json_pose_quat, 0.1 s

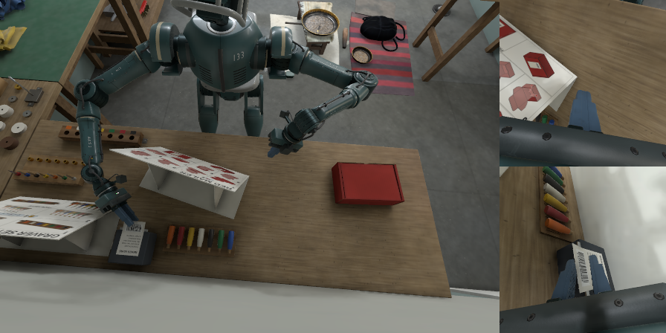R 663 -300 94, 69 62 -37, 50 -3 87, 22. L 413 191 149, 10 -41 -91, 1 91 -41, 0. Base. Camera 773 100 906, -38 1 -93, -2 100 2
{"right": {"position": [0.663, -0.300, 0.094], "rotation": [0.131, 0.468, 0.683, 0.545], "gripper": 0.022}, "left": {"position": [0.413, 0.191, 0.149], "rotation": [0.052, -0.008, 0.976, -0.209], "gripper": 0.000}, "base": [0.000, 0.000, 0.000]}

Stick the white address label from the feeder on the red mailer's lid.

{"right": {"rotation": [0.132, 0.468, 0.683, 0.545], "gripper": 0.000}}
